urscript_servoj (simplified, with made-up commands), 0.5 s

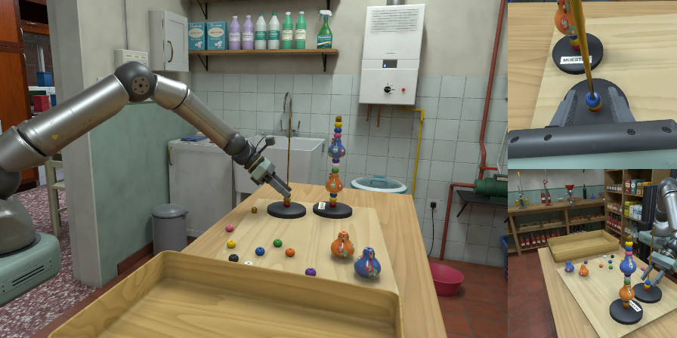R joints 44 51 13 76 -81 41 -78, 575 -540 81, 13 -76 -64, -99 -17 0, 44. Torso joints 508. Camera -515 -803 406, 92 32 -22, 33 -94 2
servoj([0.7696, 0.8940, 0.2271, 1.3334, -1.4114, 0.7078, -1.3651])
rq_move(152)
set_torso([0.508])

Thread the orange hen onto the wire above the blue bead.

servoj([0.7484, 0.8203, 0.2113, 1.4498, -1.4362, 0.7044, -1.2910])
